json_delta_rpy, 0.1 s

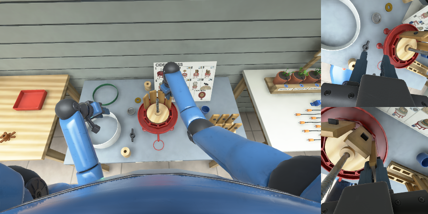R 590 -68 254, 0 0 -100, 59 -81 0, 11. L 442 262 349, 37 -22 -90, 28 -90 33, 30. Base. Camera 95 -2 1029, 48 -2 -88, -3 -100 0

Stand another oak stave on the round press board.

{"right": {"rotation": {"roll": 0.1, "pitch": 0.0, "yaw": 0.0}, "grip": 0.32}}
